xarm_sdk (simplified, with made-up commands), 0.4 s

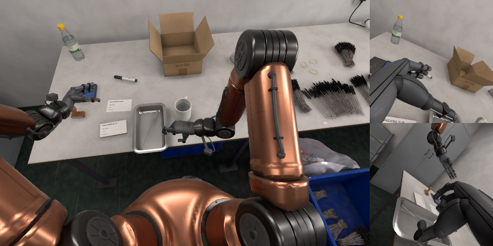R 366 2 148, 3 52 -85, 33 80 50, 33, tips 13 8 92, 13 70 92, 5 37 62, -8 34 55. L 533 268 263, 33 -90 -30, -91 -38 16, 81, tips 13 10 103, 18 -89 104, 3 -89 105, -11 -90 102. Camera 46 -8 809, 50 -6 -87, -13 -99 0
right.set_servo_cartesian([366.0, 2.1, 148.1, 149.7, -8.5, 162.2])
right.set_gripper_position(346)
right.move_thumb(13.4, 8.1, 91.8)
right.move_index(12.9, 70.5, 92.3)
right.move_middle(5.2, 36.6, 62.0)
right.move_ring(-8.1, 34.1, 55.5)
left.set_servo_cartesian([533.0, 267.7, 263.3, 151.3, -70.0, -39.9])
left.set_gripper_position(850)
left.move_thumb(12.6, 10.3, 103.3)
left.move_index(17.8, -89.0, 104.3)
left.move_middle(3.3, -89.5, 105.3)
left.move_ring(-10.6, -90.1, 102.1)

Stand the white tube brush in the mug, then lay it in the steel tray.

right.set_servo_cartesian([353.6, -29.3, 160.1, 149.7, -8.6, 162.4])
right.set_gripper_position(348)
right.move_thumb(12.4, 8.1, 91.8)
right.move_index(12.1, 70.9, 92.2)
right.move_middle(5.2, 36.9, 61.9)
right.move_ring(-8.1, 34.1, 55.6)
left.set_servo_cartesian([533.2, 267.7, 263.5, 151.4, -70.0, -40.0])
